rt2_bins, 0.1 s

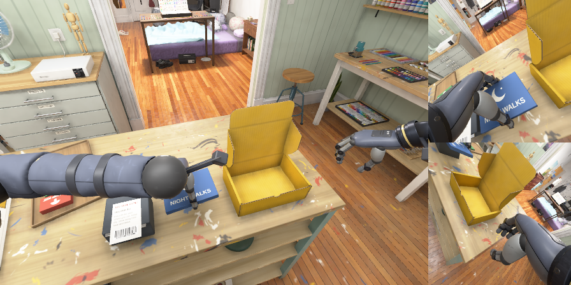R 527 -412 147, 3 4 -100, 64 76 5, 40, tips 15 19 124, 21 74 125, 4 75 125, -13 75 122, -28 77 109. L 461 59 135, 5 -18 -98, -96 -29 0, 96, tips 15 8 124, 21 -104 125, 4 -104 125, -12 -104 122, -28 -99 105. Base. Head -1 42. Camera 134 -1 591, 74 -1 -67, -2 -100 0

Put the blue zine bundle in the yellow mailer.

0 128 128 128 128 128 128 148 128 128 128 128 128 128 128 128 128 128 128 128 128 128 128 122 111 129 126 128 126 37 128 128 128 128 128 128 128 128 128 128 128 128 128 128 128 128 128 128 128 128
